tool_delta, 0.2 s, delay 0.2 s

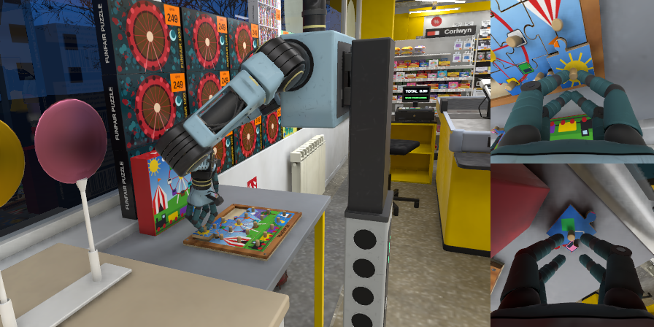R -166 481 1472, 5 100 1, -23 0 97, 22, tips 19 -19 131, 19 19 131, -19 19 131, -19 -19 131. L -163 468 1066, -10 99 10, -68 0 -73, 6, tips 18 13 130, 19 -10 130, -19 -7 131, -19 4 131. Base. Camera 518, -1 25 97, 100 5 0

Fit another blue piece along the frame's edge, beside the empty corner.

R501499509500500500486t500507500i500492500m500492500r500508500 L501501508500500499494t500492497i500512494m500512494r500487494 B500500500
